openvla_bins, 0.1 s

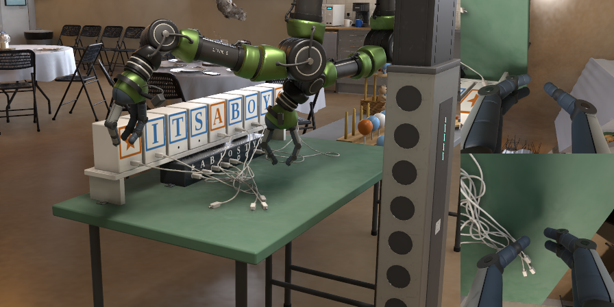R 143 16 1793, 2 99 17, 99 1 -16, 22, tips 0 -20 145, 12 19 146, -12 19 146. L -240 -36 1448, -21 91 37, -53 21 -82, 21, tips 0 19 146, 12 -19 146, -12 -19 146. Base. Camera 1328, -1 -97 -24

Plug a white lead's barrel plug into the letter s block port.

129 134 118 127 115 125 44 128 128 128 128 128 128 128 128 128 128 128 128 128 128 128 43 128 128 128 128 128 128 128 128 128 128 128 128
